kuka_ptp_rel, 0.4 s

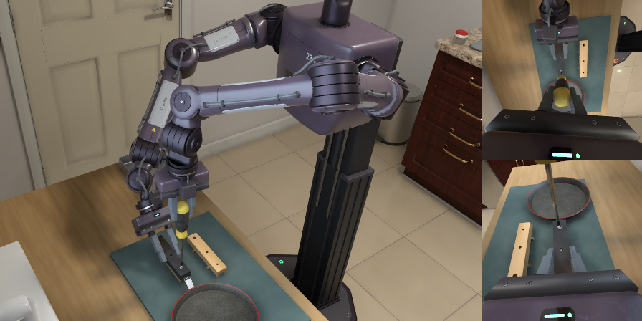R joints 80 7 -128 56 -6 37 -110, 563 94 56, -7 73 -68, 100 9 -1, 30. L joints 119 22 -128 85 -66 28 -124, 555 151 246, 0 0 -100, -100 7 0, 29. Torso joints 828. Base. Camera 925 927 1042, -45 -67 -60, -86 51 7

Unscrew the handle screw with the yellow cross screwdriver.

R: GRIP(0.0)
L: PTP_REL {A1 -1.16, A2 0.05, A3 0.19, A4 -0.28, A5 0.29, A6 -0.86, A7 1.93}
L: GRIP(0.5)
